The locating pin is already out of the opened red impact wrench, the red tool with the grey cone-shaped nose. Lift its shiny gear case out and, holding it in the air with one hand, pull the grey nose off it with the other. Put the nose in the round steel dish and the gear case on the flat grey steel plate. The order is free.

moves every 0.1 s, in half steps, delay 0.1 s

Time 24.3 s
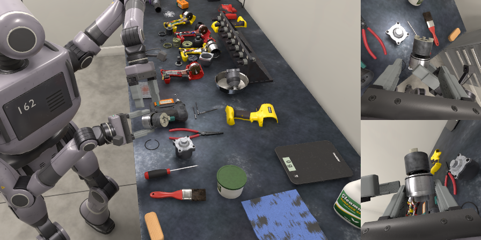C543 R475683446588507547521583449054e371721400 L474668449522583448447465422075e453620549

hold
L500500500
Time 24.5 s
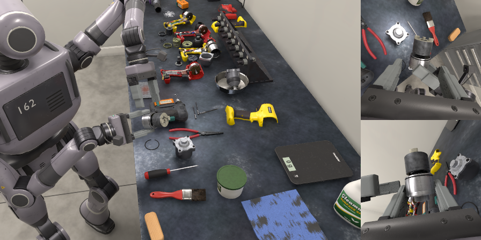C543 R475683446588507547521583449054e371721400 L474668449522583448447465422075e453620549

L501500501
hold
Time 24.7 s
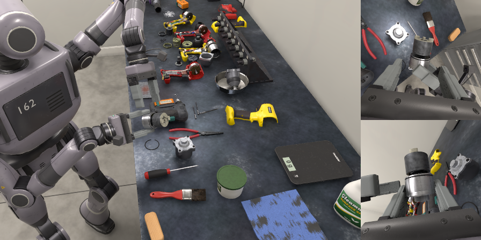C543 R475683446588507547521583449054e371721400 L474668449521583448447465422075e453620549

hold
L500502500
L503508494501500501500
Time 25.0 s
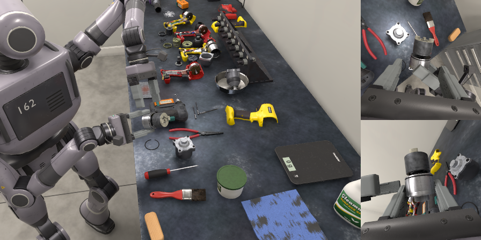C543 R475683446588507547521583449054e371721400 L474668449521583448447465422075e453620549

L508518488502500504500
L512526481503502505500
